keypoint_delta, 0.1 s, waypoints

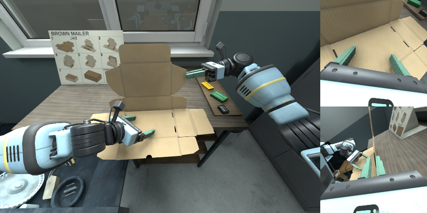R 120 227 414, -98 18 -8, -4 24 97, 14. L -75 369 261, 49 60 63, 79 1 -62, 100. Base. Head 0 45. Camera 1148, 0 71 71, 100 0 0

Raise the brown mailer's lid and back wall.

R560502501493485534503496530 L500501500500501501500500501 B500500500 E497499
